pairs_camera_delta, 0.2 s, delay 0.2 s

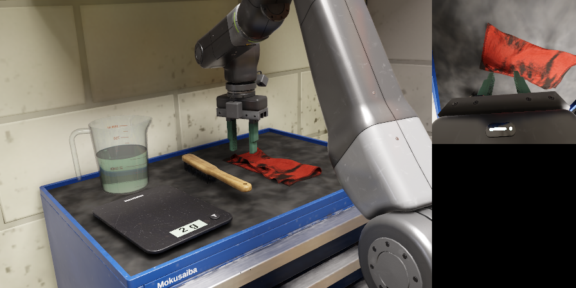R 64 6 1011, 5 96 28, 84 11 -54, 43. Camera 343, -6 -96 -28

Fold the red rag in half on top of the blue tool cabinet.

position x=+1 y=-1 z=+13 rotation rx=-1.0 ry=-15.4 rz=-4.2 grip=+1
